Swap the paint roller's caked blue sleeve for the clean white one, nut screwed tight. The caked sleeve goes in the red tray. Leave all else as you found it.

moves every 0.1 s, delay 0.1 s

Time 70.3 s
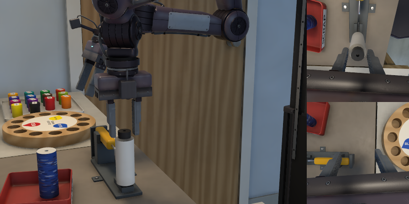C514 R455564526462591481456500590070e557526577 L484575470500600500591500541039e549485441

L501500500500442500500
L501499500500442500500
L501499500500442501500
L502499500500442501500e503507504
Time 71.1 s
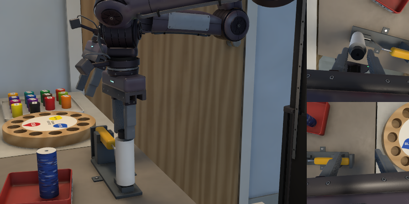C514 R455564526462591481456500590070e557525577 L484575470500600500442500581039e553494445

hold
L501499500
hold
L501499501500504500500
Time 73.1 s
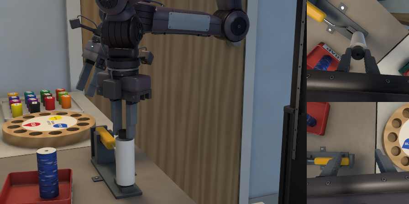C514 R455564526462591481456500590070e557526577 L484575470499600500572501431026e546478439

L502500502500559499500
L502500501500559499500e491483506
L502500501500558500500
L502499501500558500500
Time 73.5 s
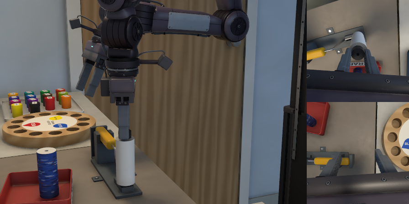C514 R455564526462591481456500590070e557526577 L484575470500600500490500401026e543471440

L502499501499558499500
L502499500499558499500
L502499500500559500500
L501499500500559500500
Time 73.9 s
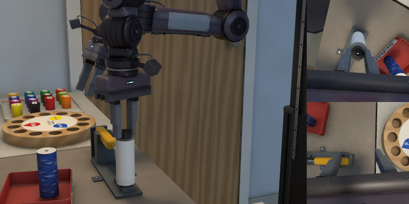C514 R455564526462591481456500590070e557526577 L484575470500600500416500446026e540464442

L501499500500558500500
L502499500500558500500
L501499500500558500500
L501499500499554499513e492485519
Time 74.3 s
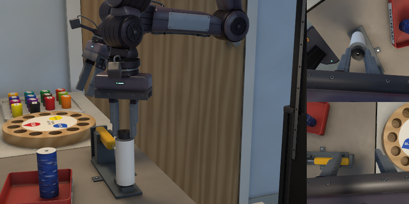C514 R455564526462591481456500590070e557526577 L484575470499600500405499532026e537456446

L502499500499533500500
L502499500500511500500
hold
hold
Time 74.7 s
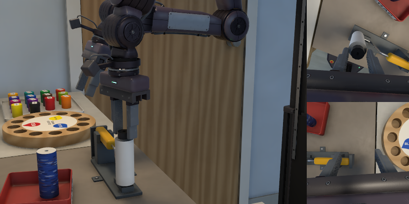C514 R455564526462591481456500590070e557526577 L484575470500600500434500575039e535451450

hold
hold
hold
L501500501500476500500
L501500501500453500500
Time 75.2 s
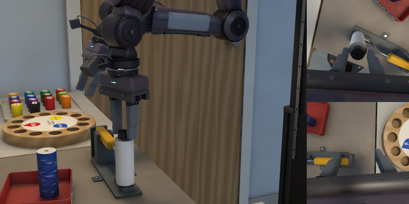C514 R455564526462591481456500590070e557526577 L484575470500600500434500575039e535451450

L502500499500446500500e506521487
L502499499500446501500
L502499499500446500500
L501499499500446500500
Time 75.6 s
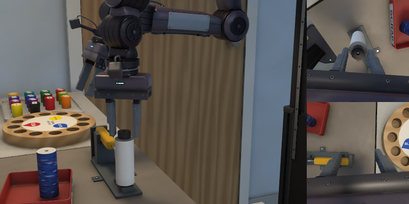C514 R455564526462591481456500590070e557525577 L484575470500600500400500507039e538459445

L501499500500445500500
L501499500500446500500
L502500500500446500500
L502500500499446500500
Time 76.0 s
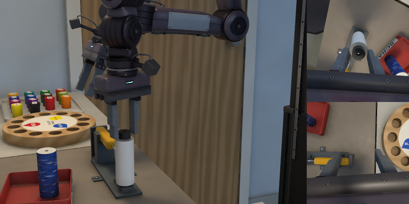C514 R455564526462591481456500590070e557525577 L484575470500600500428500431039e541466442

L502499500499446500500
L502499500500445501500
L502499500500446501500
L501499500500446500500
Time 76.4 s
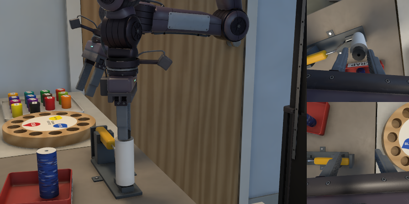C514 R455564526462591481456500590070e557525577 L484575470500600500504500400039e543473440

L501500500500445500500e502510503
L502500500500446500500
L501499501500446500500
L502499500500446500500
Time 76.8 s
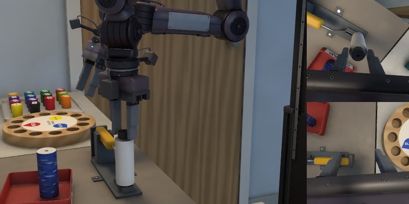C514 R455564526462591481456500590070e557526577 L484575470500600500577500436039e545478440

L502499500500446500500
L501499500500446500500
L501500500499445500500
L502500500499445500500
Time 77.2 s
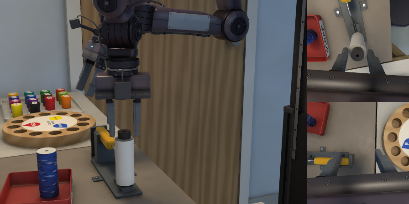C514 R455564526462591481456500590070e557526577 L484575470500600500599500514039e548483440

L502499500500446501500
L501499500500446501500
L502499500500445500500
L502499500500446500500
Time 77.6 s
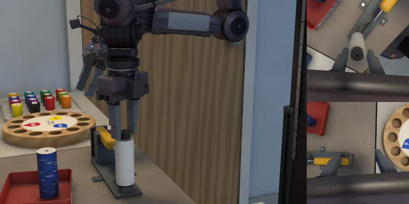C514 R455564526462591481456500590070e557526577 L484575470500600500555500583039e550489442

L501499500500446500500
L501500500500446500500
L502500501500446501500
L502499501500449501500
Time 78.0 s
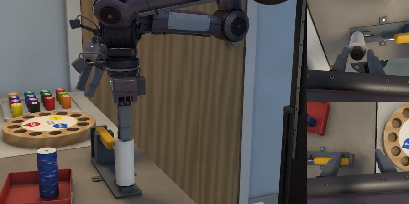C514 R455564526462591481456500590070e557526577 L484575470500600500475500597039e552493444

L502499500500469500500
L501499500500490500500
hold
hold
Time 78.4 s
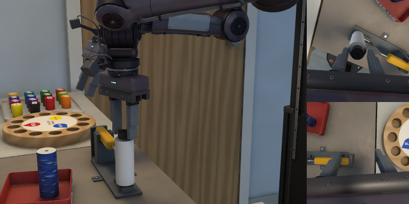C514 R455564526462591481456500590070e557526577 L484575470500600500432500573039e553496446

L502499500500500500461
hold
hold
hold
hold
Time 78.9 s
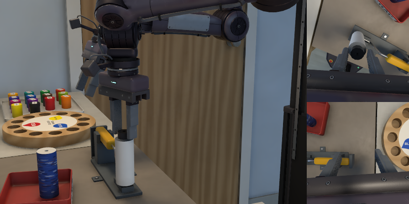C514 R455564526462591481456500590070e557526577 L484575470500600500432500573031e553496446

hold
L501499501500504500500
L501499501500524500500e496492497
L501499501500544500500
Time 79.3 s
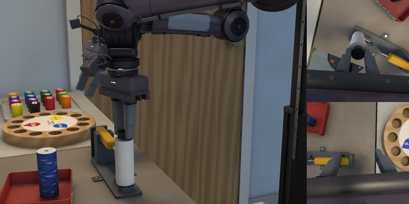C514 R455564526462591481456500590070e557526577 L484575470500600499438501578026e553495446

L501499501501553500500
L501499501501555500500
L501499501500555500500
L501499502500555500500
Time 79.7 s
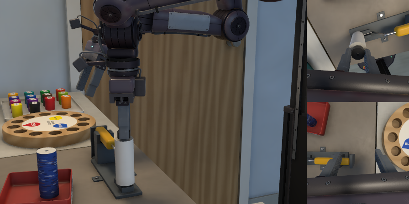C514 R455564526462591481456500590070e557525577 L484575470500600500513500599026e552491443

L501499502500555500500
L501500502500555500500
L501500503500555500500
L501500503500555500500
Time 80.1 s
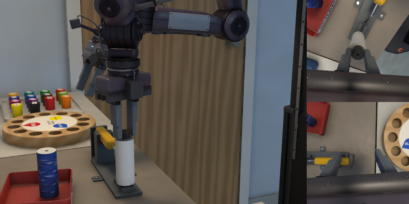C514 R455564526462591481456500590070e557525577 L484575469499600500582501557026e550487441

L501500503500555499500e491485501
L501500503500555499500
L501499503500555499500
L501499503500555500500
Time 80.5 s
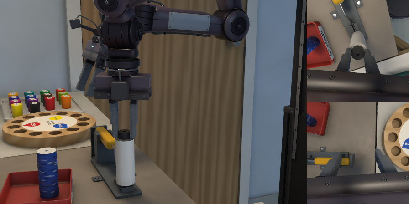C514 R455564526462591481456500590070e557526577 L484575469500600500597500476026e547482440

L502500503500555500500
L502500503500555499500
L502500503500555499500
L502500502500555499500
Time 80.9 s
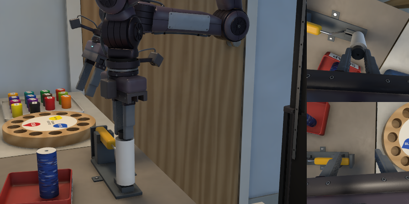C514 R455564526462591481456500590070e557526577 L484575470499600500547500412026e545476439

L502500502499555499500
L502499502499555499500
L502499501500555500500
L502500501500554500500
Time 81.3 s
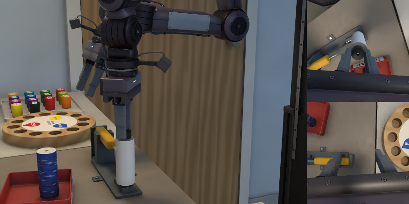C514 R455564526462591481456500590070e557526577 L484575470500600500465500406026e542470441

L502500500500554500500e490482509
L502499500500554499500
L502499500499555499500
L502499500500555500500e496494505
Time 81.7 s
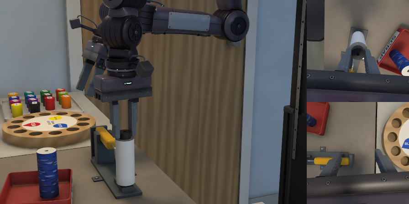C514 R455564526462591481456500590070e557525577 L484575470500600500407500463026e539462443

L502499500500554500500
L502500500500553500500
L501499500500550500500
L501499500499546500500
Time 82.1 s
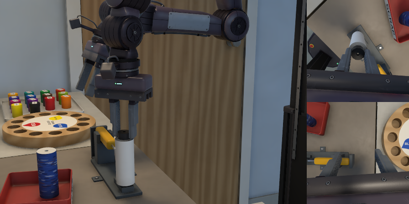C514 R455564526462591481456500590070e557525577 L484575470500600500410500543026e538457446

L501500500499534500513e492485518
L502499500500516500500
L502499501
hold
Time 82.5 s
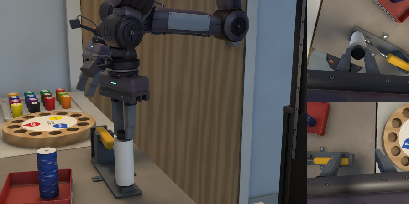C514 R455564526462591481456500590070e557526577 L484575470500600500433500574028e535451450

hold
hold
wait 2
L501496499500498500504
L501492499500496500514
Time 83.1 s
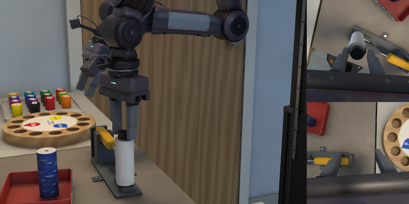C514 R455564526462591481456500590070e557526577 L484575470500600500434500575039e535451451

L502486499500493500500
L504480498500489500525
L506475493500484500500
L508471489500480500520
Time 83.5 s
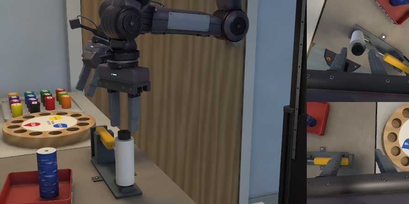C514 R455564526462591481456500590070e557526577 L485569470500600500426500567052e536447448

L511469484500478500500
L514468481500477500506
L514471481500479500500
L512475483500482500500
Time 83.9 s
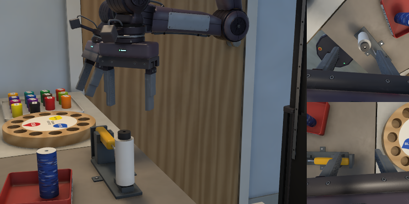C514 R455564526462591481456500590070e557526577 L488556463500600500408500539078e542438438

L509482489500487500500
L506489494500492500500
L503495497
L502498499500499499503
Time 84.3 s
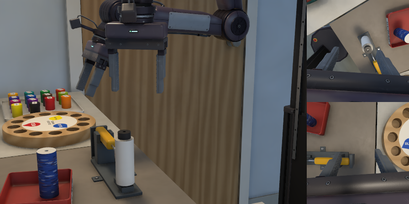C514 R455564526462591481456500590070e557526577 L492548458499600500402499519078e548433432

hold
hold
L501500500
hold
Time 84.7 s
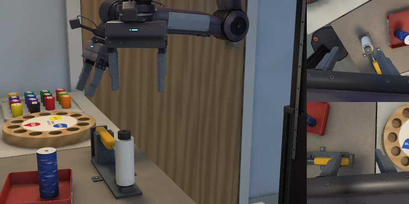C514 R455564526462591481456500590070e557526577 L492548457500600500402500518081e548433432

hold
hold
hold
hold
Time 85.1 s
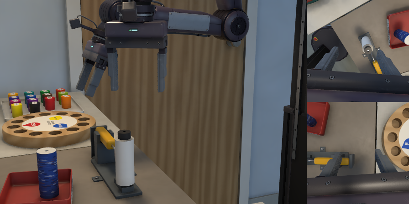C514 R455564526462591481456500590070e557526577 L492548457500600500402500518081e548433432

hold
hold
hold
hold
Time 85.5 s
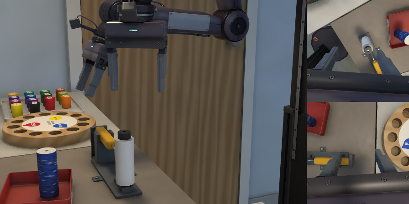C514 R455564526462591481456500590070e557526577 L492548457500600500402500518081e547433432

done
